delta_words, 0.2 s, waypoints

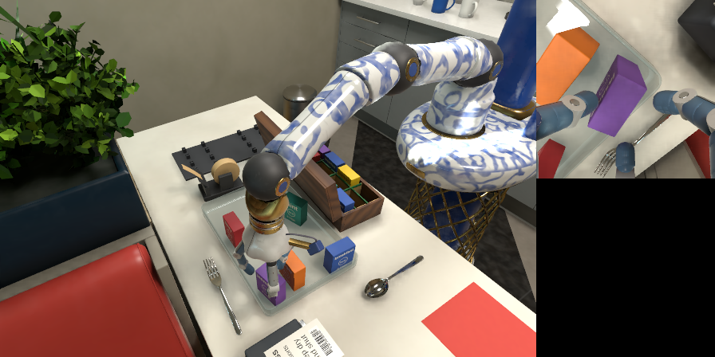R -26 582 376, -4 100 -4, -74 -5 -67, 54, tips 0 -35 146, 30 17 146, -30 17 146. Base. Camera 674, -3 66 75, 100 4 0

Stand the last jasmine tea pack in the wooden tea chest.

R down 11 tipaway 0 open 1t500499501i501500501m500500501 B500500500
